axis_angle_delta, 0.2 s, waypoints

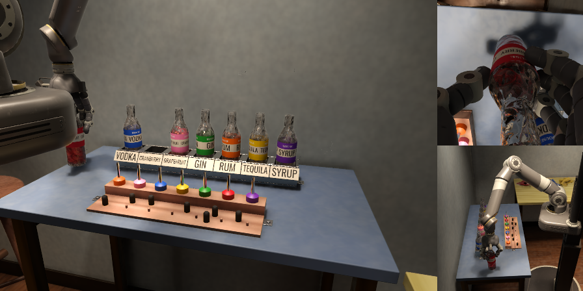R 443 373 143, 0 0 -100, 96 29 0, 50, tips 0 -33 175, 30 25 176, 0 40 179, -30 26 177. Camera -139 -516 406, 82 48 -31, 51 -86 1

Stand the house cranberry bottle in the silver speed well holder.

position: 0.3 -0.4 1.0; rotation: -0.63 0.63 -0.46 0.1; gripper: 3.6; thumb: 0.0 1.9 -0.6; index: 0.0 -0.5 -0.1; middle: 0.0 -2.2 -0.5; ring: 0.0 -0.6 -0.1
